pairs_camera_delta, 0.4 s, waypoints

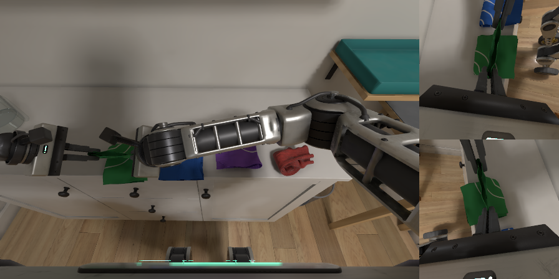R -200 42 467, -61 14 78, 3 -98 19, 3. L -314 41 467, 51 17 84, -2 98 -19, 9. Base. Head 0 54. Camera 1285, 0 -58 -81

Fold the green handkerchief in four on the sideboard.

R: position x=+0 y=+16 z=+5 rotation rx=+2.0 ry=+0.0 rz=+0.0 grip=+1 | L: position x=-1 y=+15 z=+6 rotation rx=+2.0 ry=+0.0 rz=+0.0 grip=-9
